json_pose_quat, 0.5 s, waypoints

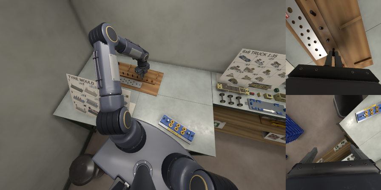R 331 -430 1158, 1 0 -100, 29 96 0, 110. L 497 368 842, 0 0 -100, 96 -27 -1, 8. Base. Head 35 61. Camera 26 37 1577, 39 27 -88, 57 -82 0
{"right": {"position": [0.331, -0.430, 1.158], "rotation": [0.003, 0.149, 0.989, 0.000], "gripper": 0.110}, "left": {"position": [0.497, 0.368, 0.842], "rotation": [0.002, -0.797, -0.605, 0.001], "gripper": 0.008}, "base": [0.000, 0.000, 0.000], "head": [0.603, 1.073]}

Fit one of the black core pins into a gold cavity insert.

{"left": {"position": [0.466, 0.305, 0.915], "gripper": 0.000}, "head": [0.601, 1.071]}
